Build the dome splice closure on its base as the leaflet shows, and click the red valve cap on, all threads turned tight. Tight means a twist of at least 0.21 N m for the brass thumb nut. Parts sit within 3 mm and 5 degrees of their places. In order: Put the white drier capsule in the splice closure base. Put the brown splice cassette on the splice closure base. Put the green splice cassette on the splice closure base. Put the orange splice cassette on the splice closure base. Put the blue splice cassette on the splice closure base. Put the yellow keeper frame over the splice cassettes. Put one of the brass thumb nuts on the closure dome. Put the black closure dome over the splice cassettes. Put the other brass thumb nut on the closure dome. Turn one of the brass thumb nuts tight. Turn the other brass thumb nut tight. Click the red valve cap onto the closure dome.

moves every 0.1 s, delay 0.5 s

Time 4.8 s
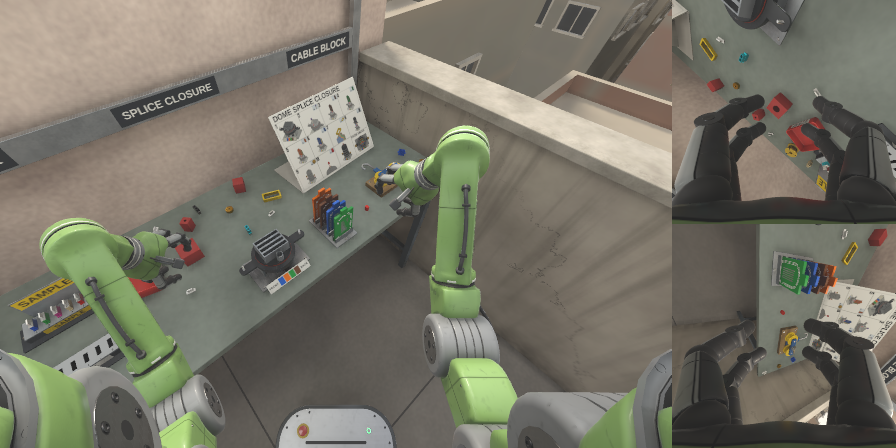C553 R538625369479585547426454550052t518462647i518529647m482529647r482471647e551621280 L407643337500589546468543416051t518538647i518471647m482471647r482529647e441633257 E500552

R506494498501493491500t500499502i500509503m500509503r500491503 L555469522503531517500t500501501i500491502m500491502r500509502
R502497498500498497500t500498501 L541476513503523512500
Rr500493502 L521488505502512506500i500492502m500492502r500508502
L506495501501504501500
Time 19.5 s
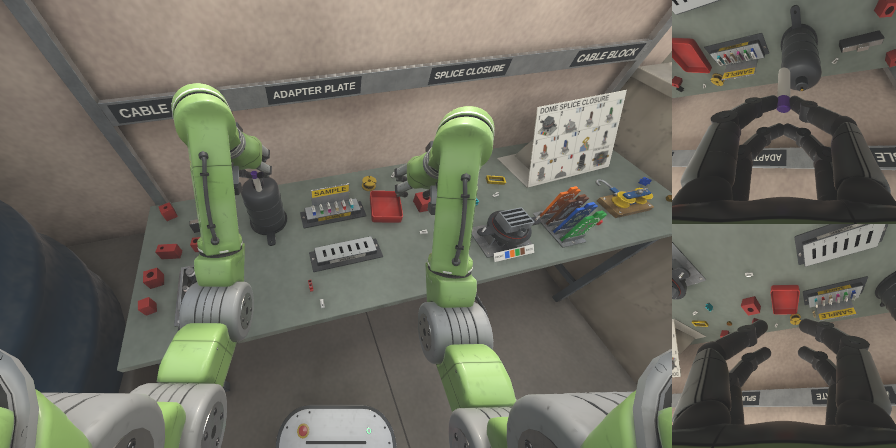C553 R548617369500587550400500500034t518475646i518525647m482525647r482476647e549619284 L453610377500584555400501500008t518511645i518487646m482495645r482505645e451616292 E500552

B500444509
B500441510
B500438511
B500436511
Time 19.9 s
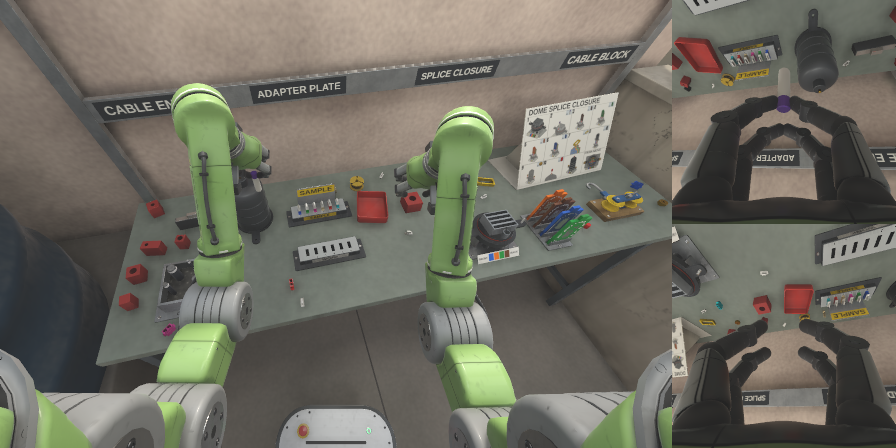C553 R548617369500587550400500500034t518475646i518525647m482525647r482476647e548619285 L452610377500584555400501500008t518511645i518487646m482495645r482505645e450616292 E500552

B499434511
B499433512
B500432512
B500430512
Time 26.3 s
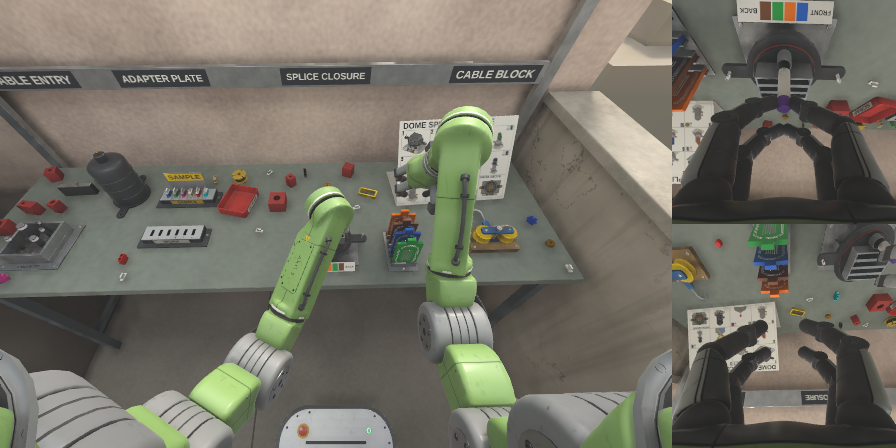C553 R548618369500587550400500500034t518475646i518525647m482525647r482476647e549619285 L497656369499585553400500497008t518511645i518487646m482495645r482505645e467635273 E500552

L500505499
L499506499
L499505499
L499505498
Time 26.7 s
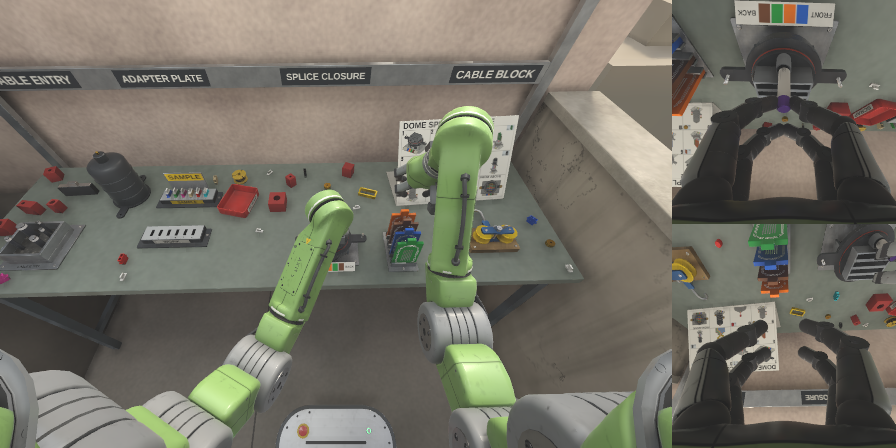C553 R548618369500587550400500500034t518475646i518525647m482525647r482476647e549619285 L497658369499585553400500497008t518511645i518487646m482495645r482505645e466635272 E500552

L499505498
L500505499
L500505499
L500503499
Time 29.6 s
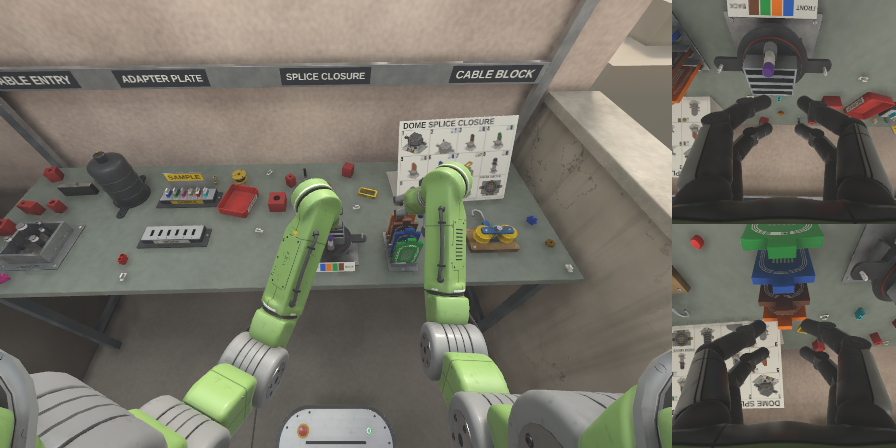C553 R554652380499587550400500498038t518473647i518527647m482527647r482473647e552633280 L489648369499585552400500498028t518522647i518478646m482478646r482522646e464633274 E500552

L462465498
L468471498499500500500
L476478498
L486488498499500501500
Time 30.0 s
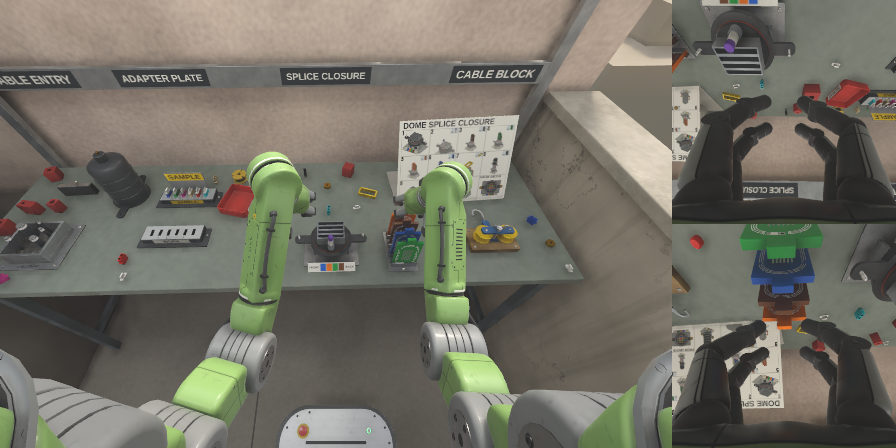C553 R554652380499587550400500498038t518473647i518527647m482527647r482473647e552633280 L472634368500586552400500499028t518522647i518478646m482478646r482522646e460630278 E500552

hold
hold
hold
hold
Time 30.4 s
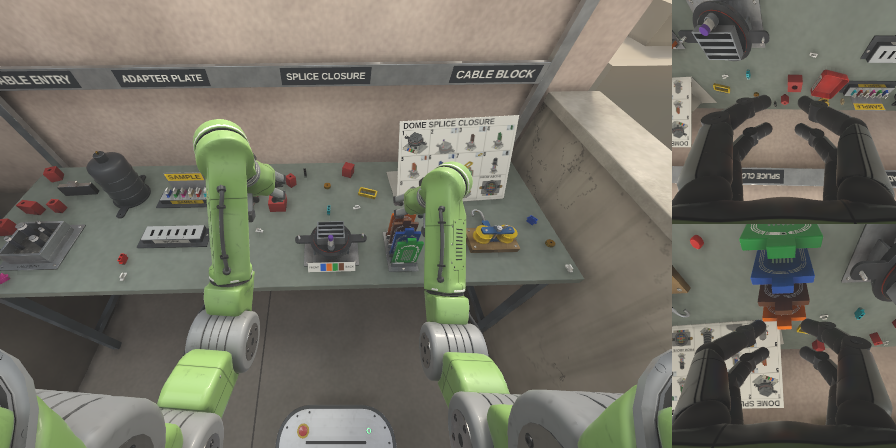C553 R554652380499587550400500498038t518473647i518527647m482527647r482473647e552633280 L457620367500586551400501500029t518523647i518478646m482478646r482522646e454622283 E500552

hold
R499499499 L501499498
hold
hold
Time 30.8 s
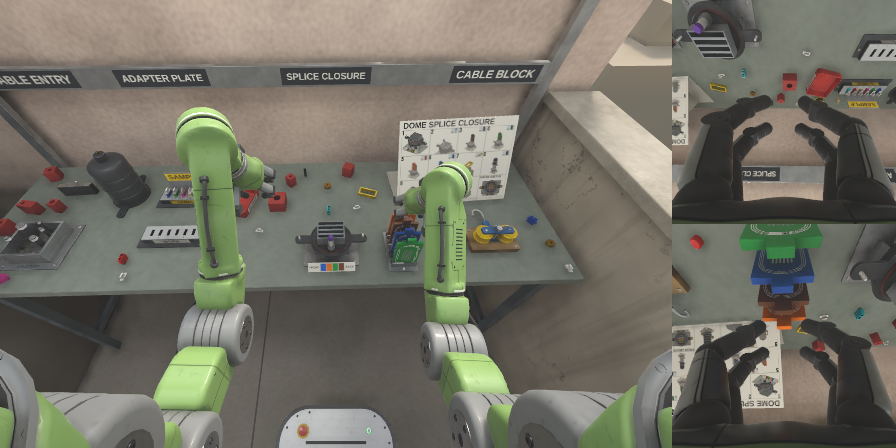C553 R554652380499587550400500498038t518473647i518527647m482527647r482473647e552633280 L453617367500587550400500500029t518523647i518478646m482478646r482522646e452619283 E500552

L500500499
hold
R500501500
R500510506
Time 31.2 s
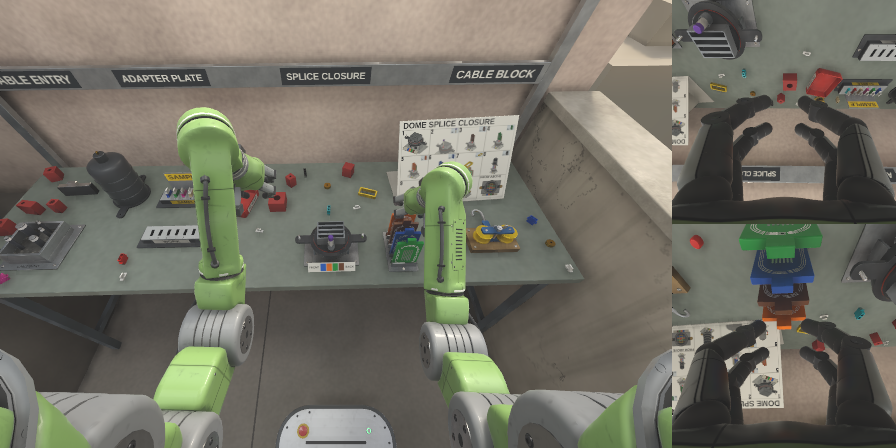C553 R554652380499587550400500498038t518473646i518527647m482527647r482473647e552633280 L454617367500587550400500500029t518523647i518478646m482478646r482522646e453619283 E500552

R500519512500501500500
R500521509
R500516503
R500509499
hold
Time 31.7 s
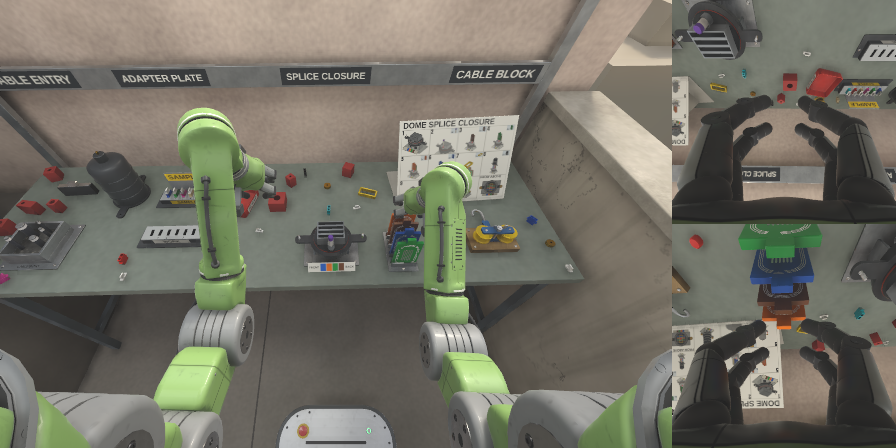C553 R554652380499587550400500498038t518473647i518527647m482527647r482473647e552633280 L454617367500587550400500500029t518523647i518478646m482478646r482522646e453620283 E500552

hold
hold
R500503498t500503500i500497500m500497500r500503500
R500505498500499500500t500505500i500495500m500495500r500505500
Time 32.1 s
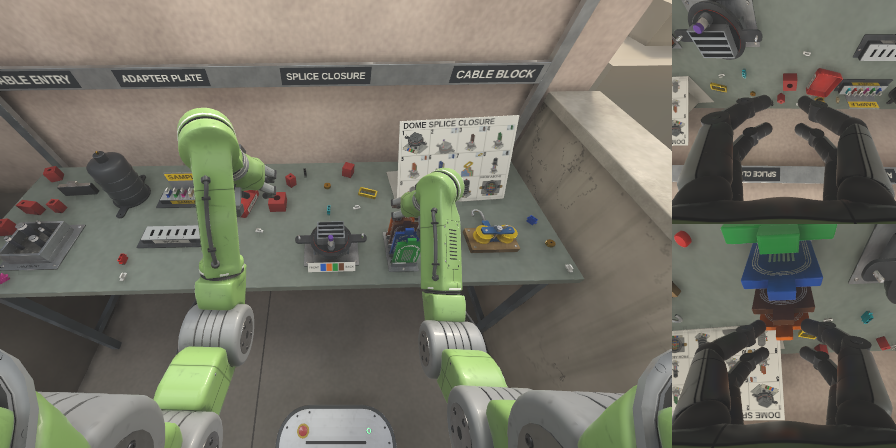C553 R554660384499587550400500499038t518473647i518527647m482527647r482473647e552634280 L454617367500587550400500500029t518523647i518478646m482478646r482522646e453620283 E500552

R501504498i500495500m500495500r500505500
Rt500505500i500495500m500495500r500505500
Rt500505500i500495500m500495500r500505500
Rt500505500i500495500m500495500r500505500
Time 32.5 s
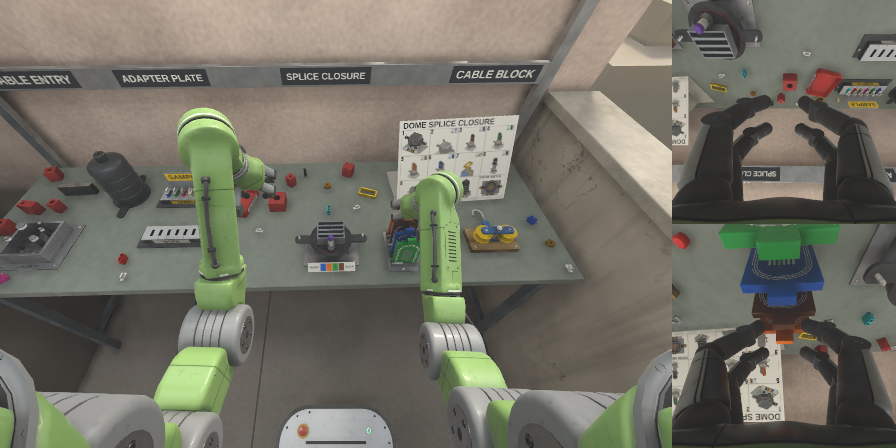C553 R554660384499587550400500499038t518473647i518527647m482527647r482473647e552634280 L454617367500587550400500500029t518523647i518478646m482478646r482522646e453620283 E500552

R500500499t500505500i500495500m500495500r500505500
Rt500502500i500499500m500495500r500506500
Rt500499500m500495500r500506500
Rm500495500r500506500
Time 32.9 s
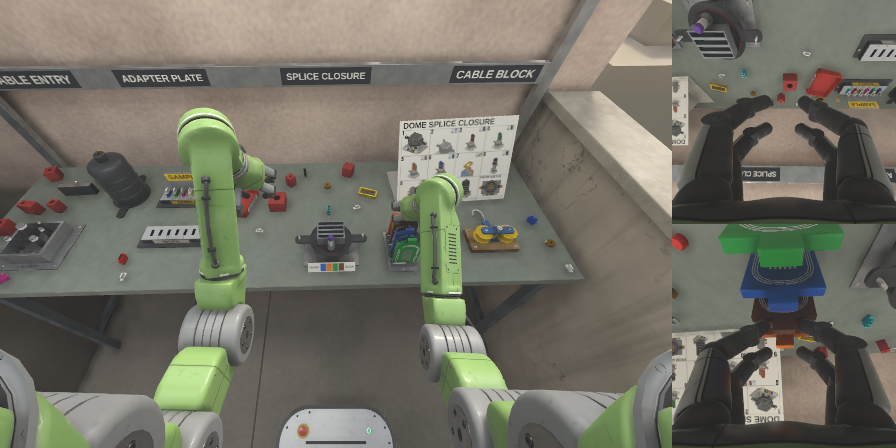C553 R554662383499587550400500498028t518478646i518522647m482522647r482478647e552635279 L454617367500587550400500500029t518523647i518478646m482478646r482522646e453620283 E500552

Rm500495500r500506500
Rm500495500r500506500
Rm500494500r500506500
Rm500494500r500505500
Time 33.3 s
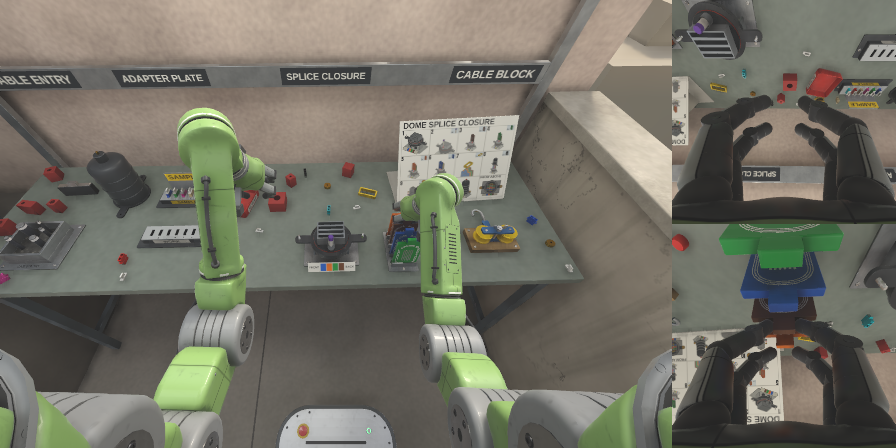C553 R554662383499587550400500498021t518482647i518519647m482516647r482484647e552635280 L454617367500587550400500500029t518523647i518478646m482478646r482522646e453620284 E500552

Rt500502499i500498499m500498499r500502499
Rt500511496i500484494m500486492r500514492
Rt500520491i500471487m500474483r500527483
R500499499t500525487i500464480m500467477r500534476
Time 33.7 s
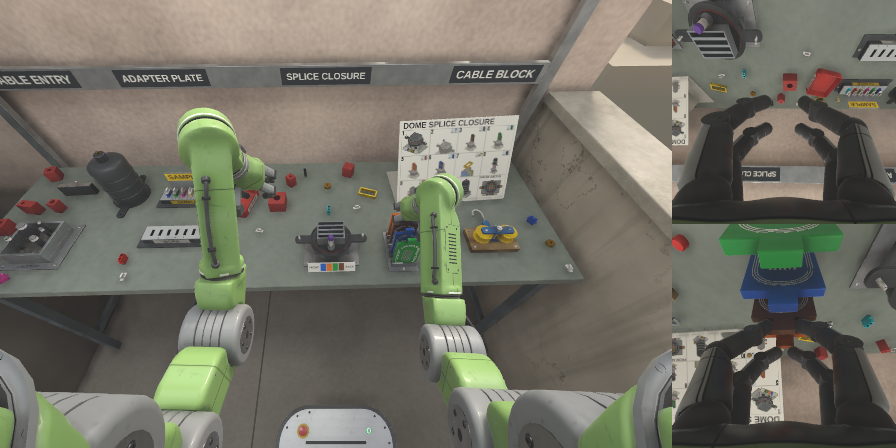C553 R554662383499587550400500498022t518481647i518519647m482511647r482491647e552635280 L454617367500587550400500500029t518523647i518478646m482478646r482522646e453620283 E500552

R500497499t500519492i500472487m500475485r500526484
R500492499t500512496i500482493m500484492r500517491
R500479499t500510496i500484494m500486493r500514492
R500466499t500511496
R500457499t500513495i500482493m500484492r500517491
R499453499t500515494i500479491m500480489r500520489
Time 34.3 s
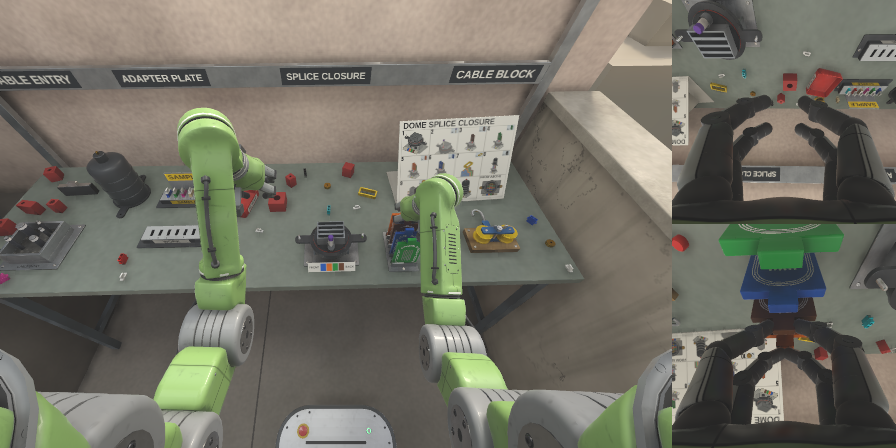C553 R554662383499587550400500498018t518483646i518517646m482505645r482496645e552635279 L454617367500587550400500500029t518523647i518478646m482478646r482522646e453620283 E500552

R499449499t500518492i500475489m500477487r500524486
R498447500t500520490i500472486m500474484r500527483
R488451500t500522490i500469484m500471482r500530481
R474459500500500500500t500524488i500465481m500468479r500532478
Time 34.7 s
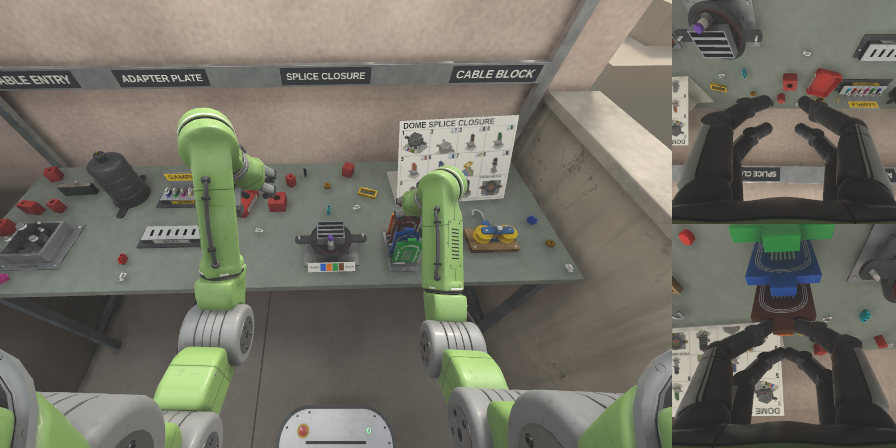C553 R554655383499587550400500498019t518483646i518517646m482506645r482495645e552633281 L454617367500587550400500500029t518523647i518478646m482478646r482522646e453620283 E500552

R459475501e481489513 Le500499501
R450491501501500500500
R446500501
R446501502
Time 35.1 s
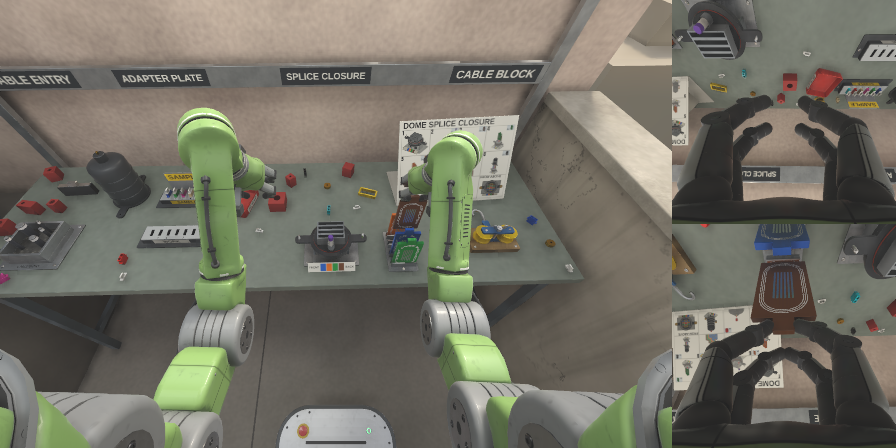C553 R554634383499586550400500498018t518483646i518517646m482506645r482496645e552624289 L454617367500587550400500500029t518523647i518478646m482478646r482522646e453620283 E500552

R449502501t500522490i500469484m500472482r500529481
R453502500501499500500t500515494i500477490m500480489r500521488
R457501499t500510496i500484494m500486493r500514493
R459501498
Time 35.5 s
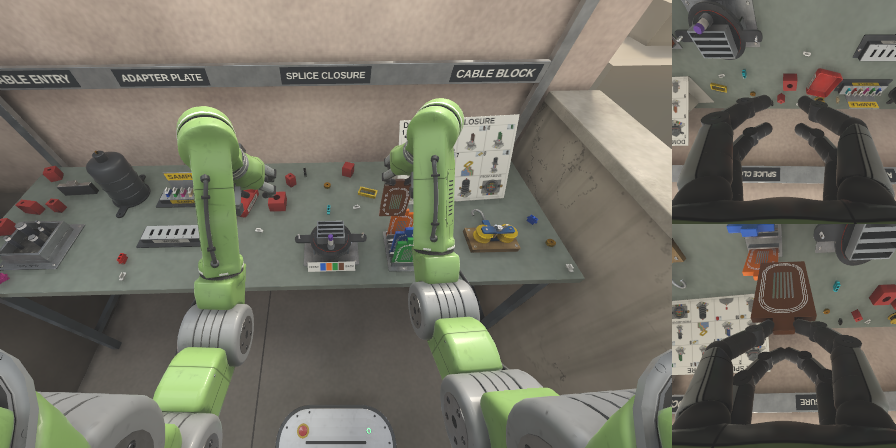C553 R539622384499586551400500498017t518484646i518517646m482505645r482496645e545618294 L454617367499587550400500500029t518523647i518478646m482478646r482522646e453619283 E500552

R460501498t500511496
R463502498
R475508499
R487514500
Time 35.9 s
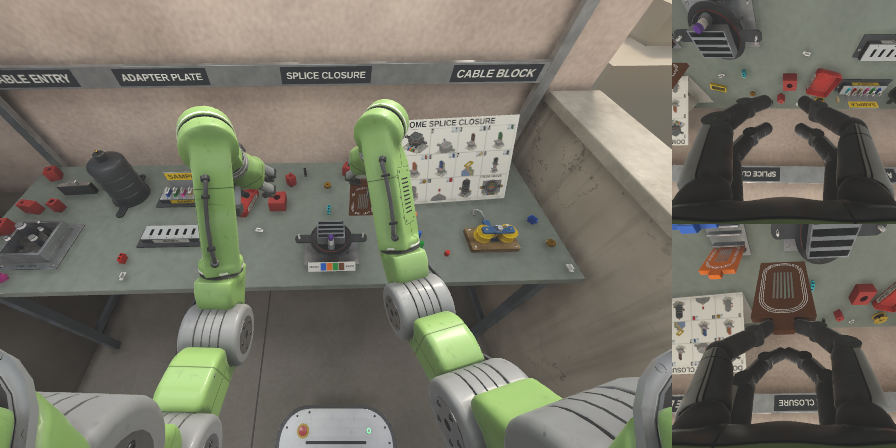C553 R517623385499586551400501498018t518483646i518517646m482506645r482496645e535617294 L454617367500587550400500500029t518523647i518478646m482478646r482522646e453619283 E500552

R496514500
R500510499
R502505499
hold
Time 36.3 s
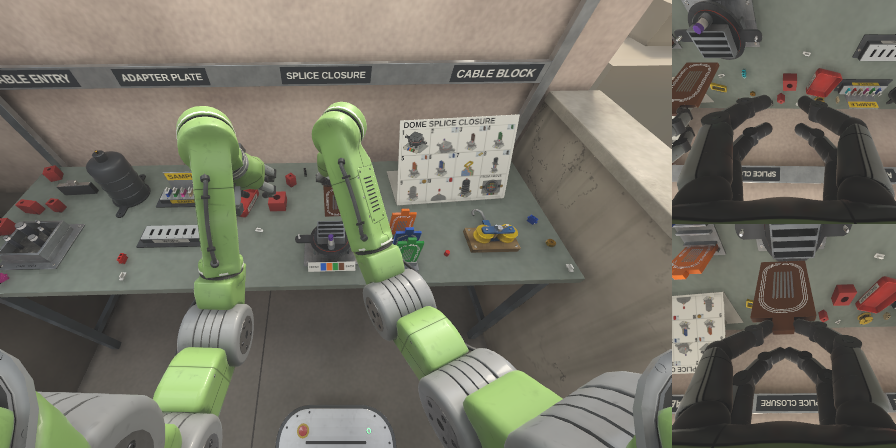C553 R500624385499586551400501498019t518482646i518517646m482506645r482495646e527614294 L454617367500587550400500500029t518523647i518478646m482478646r482522646e453619283 E500552

hold
hold
R501500499
R502503500499500500500
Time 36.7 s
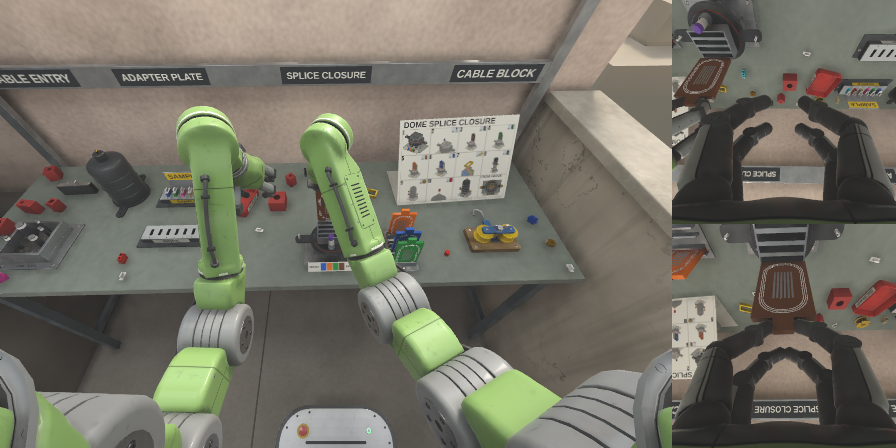C553 R496630385499586551400501497019t518482646i518517646m482506645r482495646e525616293 L454617367500587550400500500029t518523647i518478646m482478646r482522646e453619283 E500552

R502504500499501500500
R501504500499501500500
R501505499
R501505499
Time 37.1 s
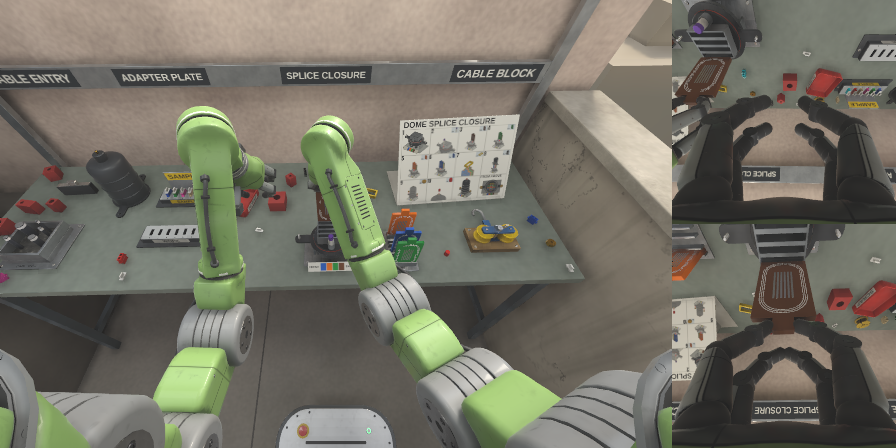C553 R496630385499586551400500497019t518482646i518517646m482506645r482495646e526616293 L454617367500587550400500500029t518523647i518478646m482478646r482522646e453619283 E500552

R501505499
R501505499
R501505498
R501504498
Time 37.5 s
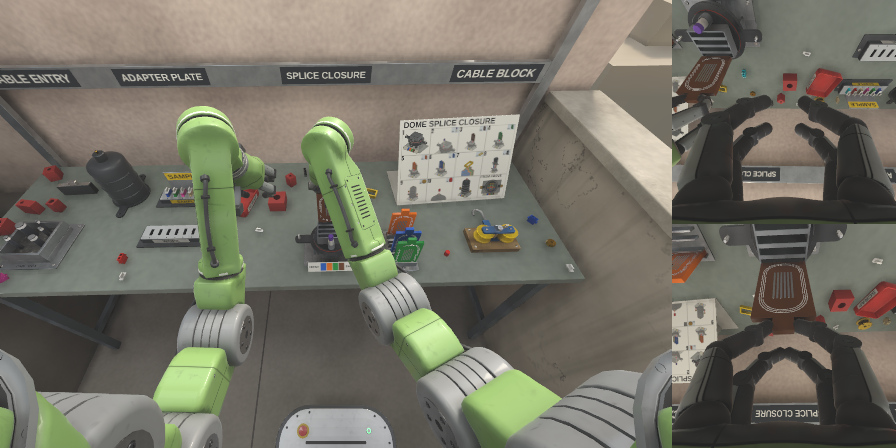C553 R497632385499586550400500498019t518482646i518517646m482506645r482495646e526616293 L454617367500587550400500500029t518523647i518478646m482478646r482522646e453619283 E500552

R500504499
R500505499
R500505499
R501505498
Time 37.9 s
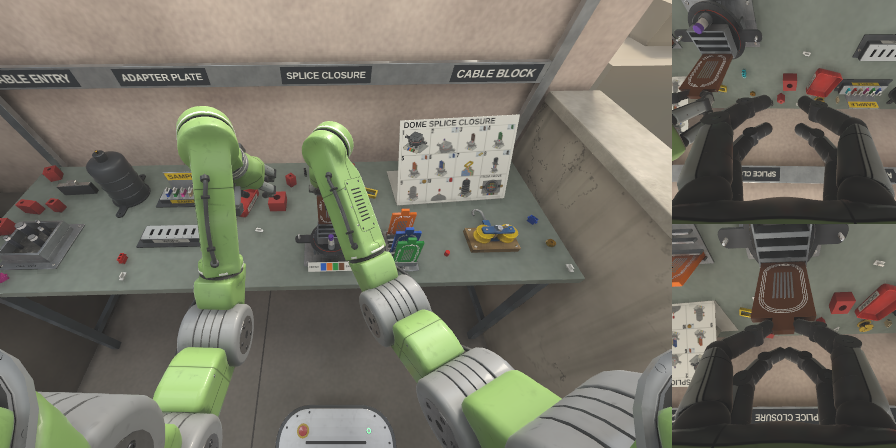C553 R497635386500587550400500498019t518482646i518517646m482506645r482495646e526618293 L454617367500587550400500500029t518523647i518478646m482478646r482522646e453619283 E500552

R501505498
R501505499
R501505499
R501505499
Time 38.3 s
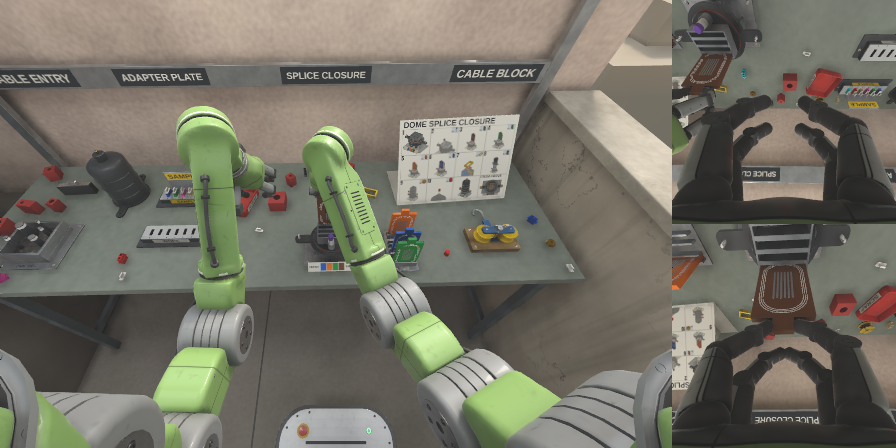C553 R497637386500587550400500498019t518482646i518517646m482506645r482495646e526619292 L454617367500587550400500500029t518523647i518478646m482478646r482522646e453619283 E500552

R501505499
R500505499
R501504498
R501501498
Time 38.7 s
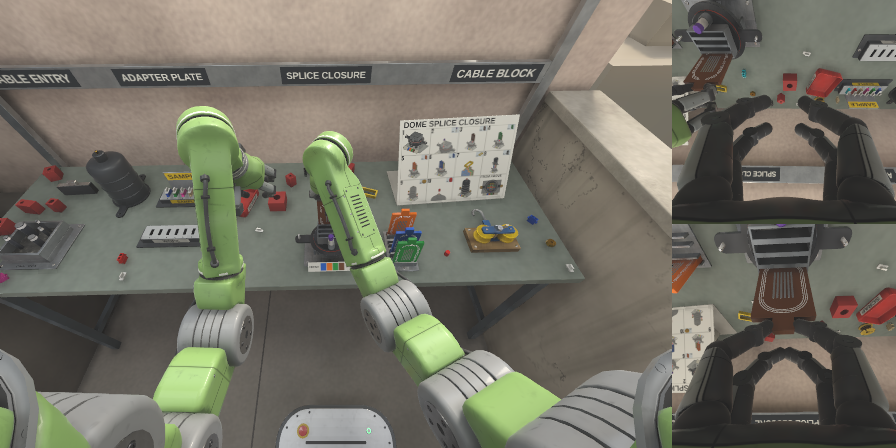C553 R497639385500587550400500498019t518482646i518517646m482506645r482495646e527620291 L454617367500587550400500500029t518523647i518478646m482478646r482522646e453619283 E500552

hold
hold
hold
R501501499t500506498i500492498m500493497r500508497
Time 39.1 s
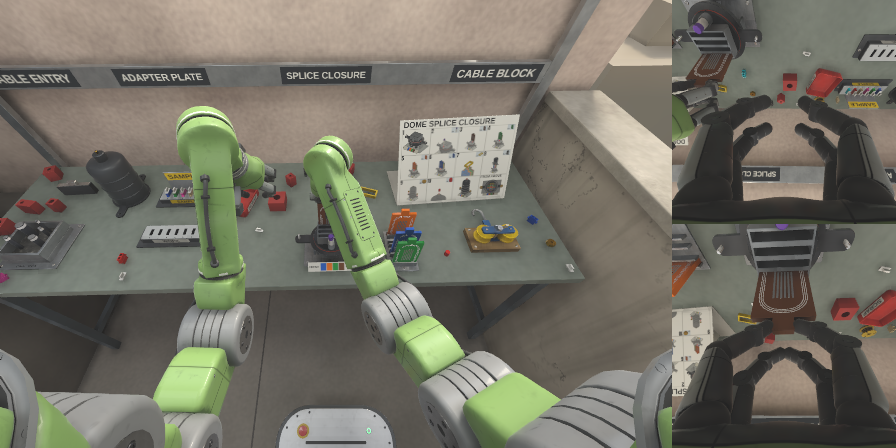C553 R497642386500587550400500498019t518482646i518517646m482506645r482495646e527621291 L454617367500587550400500500029t518523647i518478646m482478646r482522646e453619283 E500552

R501502499t500499500i500499500m500499500r500501500
R501501499i500501500m500501500r500499500
Rt500498500i500502500m500501500r500498500
Rt500498500i500502500m500502499r500498499
R501500499t500497500i500503500m500502499r500498499
R501499499t500490500i500510500m500513500r500487500
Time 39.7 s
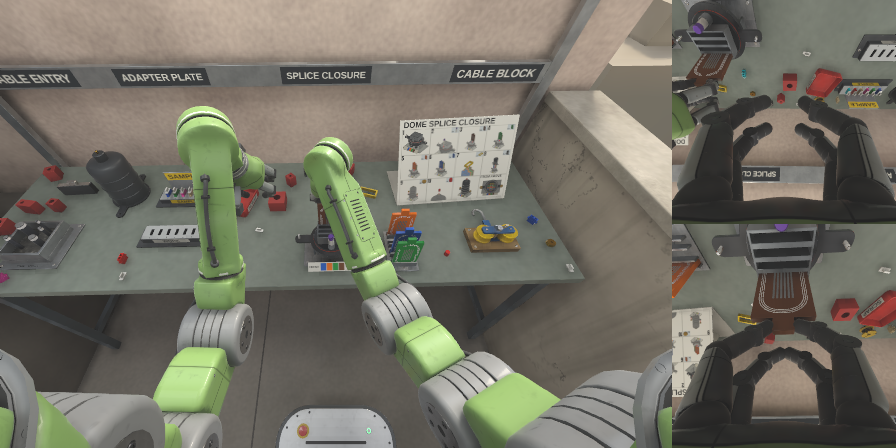C553 R497642386499586550400500498021t518481646i518518646m482507646r482494646e527621291 L454617367500587550400500500029t518523647i518478646m482478646r482522646e453619283 E500552

R500498499t500487500i500514501m500517501r500481501
R500496499t500487500i500514501m500516501
R500494499t500496500i500511500
R501489499t500503500i500501500
R503483498t500507500i500495500r500498500
R513478494i500492500
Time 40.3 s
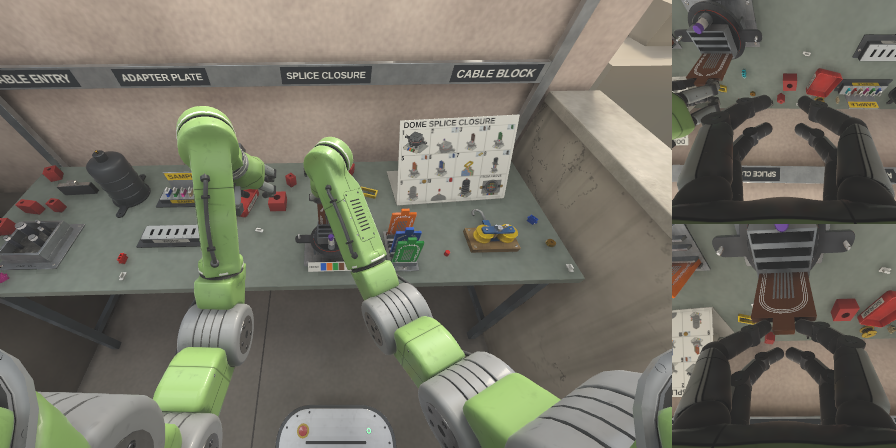C553 R497642385500587550400500498028t518477646i518521646m482511645r482490646e527621291 L454617367500587550400500500029t518523647i518478646m482478646r482522646e453619283 E500552

R526477490
R538481486
R546487484
R550492482
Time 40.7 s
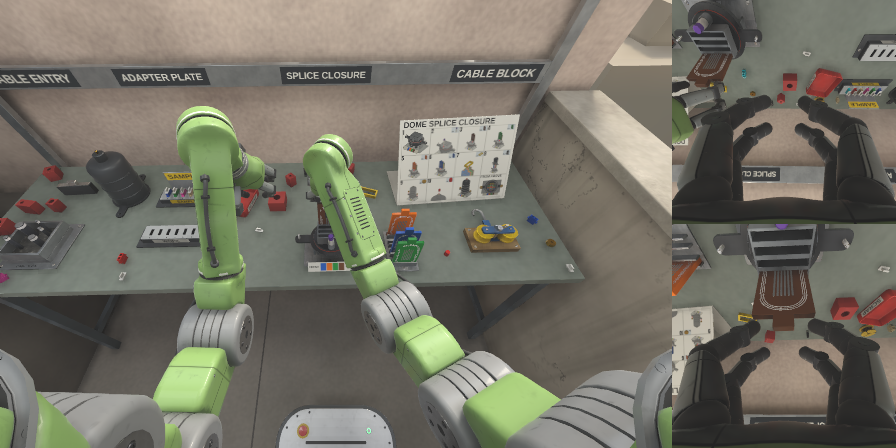C553 R497640385500587550400501498051t518468646i518535646m482526646r482474647e527620291 L454617367500587550400500500029t518523647i518478646m482478646r482522646e453619283 E500552

R551496482
R550499482
R549502482
R545513484
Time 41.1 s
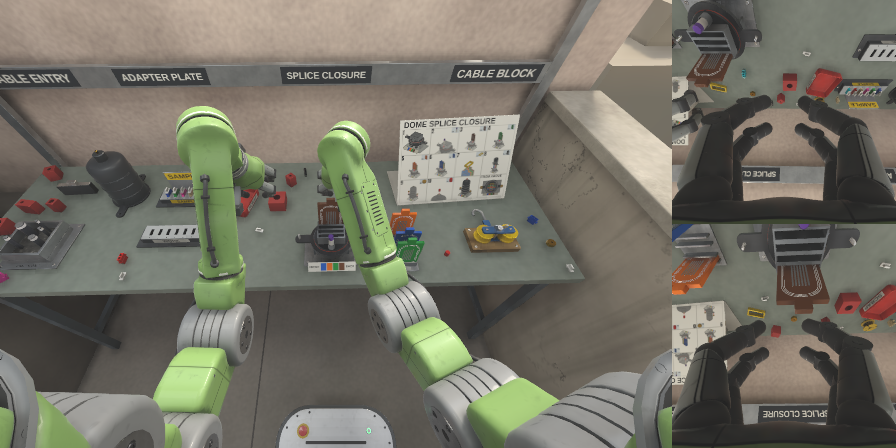C553 R506631382499586550400500498039t518473646i518528646m482527646r482473647e531619290 L454617367500587550400500500029t518523647i518478646m482478646r482522646e453619283 E500552

R540525486
R534535487
R531539488500500500500
R529541489
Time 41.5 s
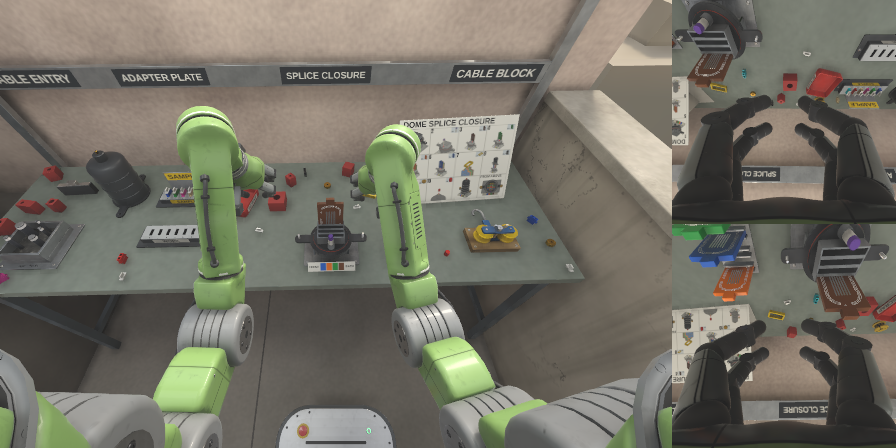C553 R527629375499586551400500498038t518473646i518527646m482527646r482473647e541623285 L454617367500587550400500500029t518523647i518478646m482478646r482522646e453619283 E500552

R526539490
R517532493
R508525496
R502517498
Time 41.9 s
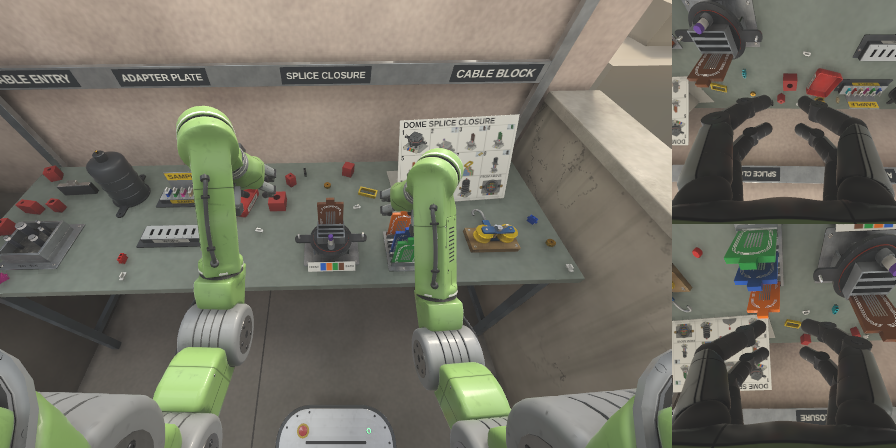C553 R544639369499586550400500498038t518473646i518527646m482527646r482473647e548630276 L454617367500587550400500500029t518523647i518478646m482478646r482522646e453619283 E500552

R500510498
R499505499
hold
R500499499
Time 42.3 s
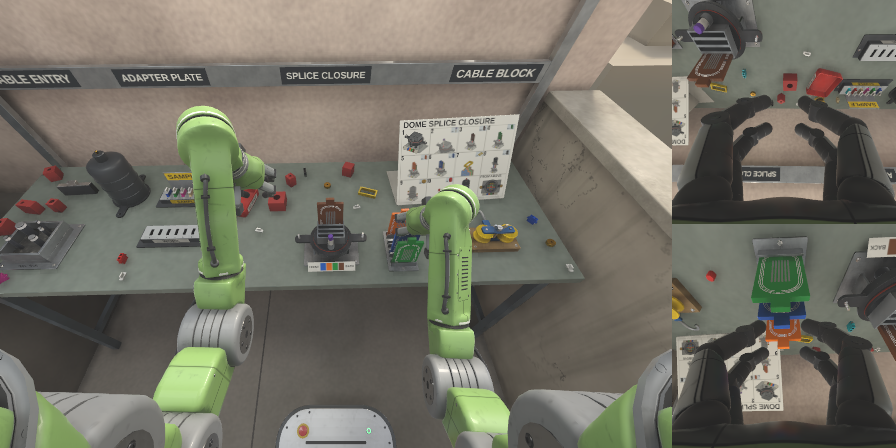C553 R554655366499586550400500498038t518473646i518527646m482527646r482473647e552637266 L454617367500587550400500500029t518523647i518478646m482478646r482522646e452619283 E500552

hold
Rt500502500i500498500m500498500r500503500
R500501500t500504500i500495500m500496500r500505500
R500502500500499500500m500496500r500505500
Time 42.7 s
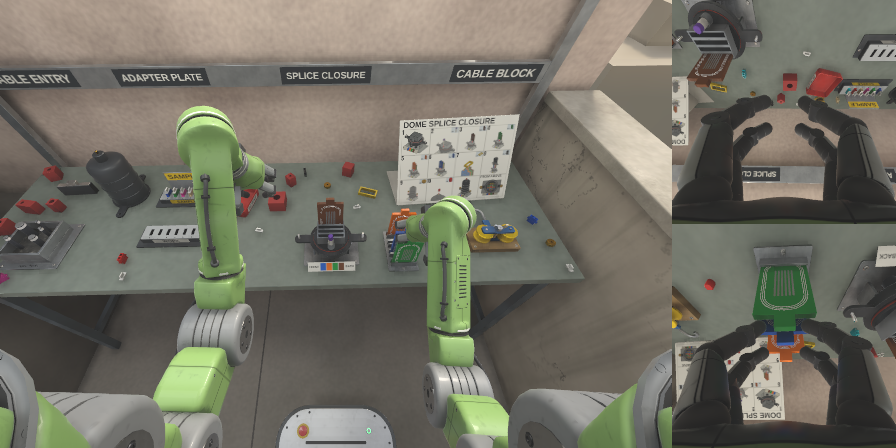C553 R555660365499587550400500498038t518473646i518527646m482527646r482473647e552638264 L454617367500587550400500500029t518523647i518478646m482478646r482522646e453619283 E500552

R500502500t500504500i500495500m500496500r500505500
Rt500504500i500495500m500496500r500505500
Rt500504500i500495500m500496500r500505500
Rt500504500i500495500m500496500r500505500
Rt500504500i500495500m500496500r500505500
